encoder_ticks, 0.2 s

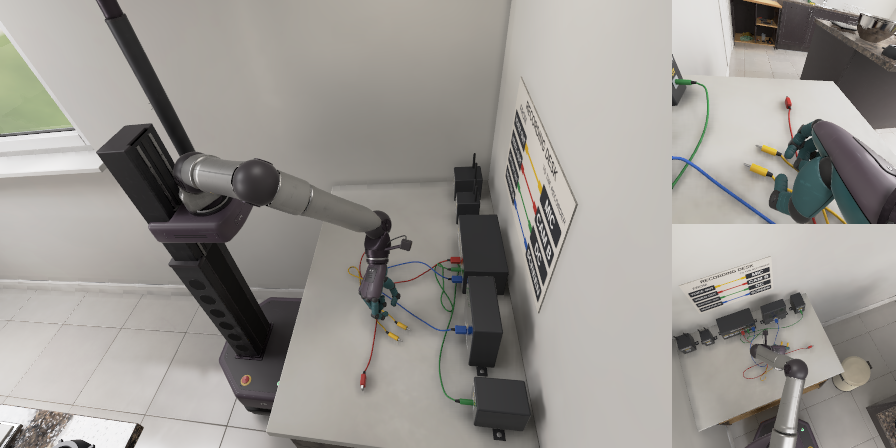R joints 33 74 39 82 83 -74 -2, 596 -210 47, 37 -20 -91, -50 -87 -1, 11, tips 17 28 107, 17 66 107, 6 44 74, -10 40 66, -22 39 60. Torso joints 807. Base. Camera 694 -759 911, -24 70 -68, 97 16 -18
2423,2895,2496,2981,2992,1208,2021,11,17,28,107,17,66,107,6,44,74,-10,40,66,-22,39,60,807,0,0,2048

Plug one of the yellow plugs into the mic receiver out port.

2417,2905,2488,2976,2983,1209,2032,12,17,28,107,17,66,107,6,44,73,-10,40,67,-21,39,60,807,0,0,2048
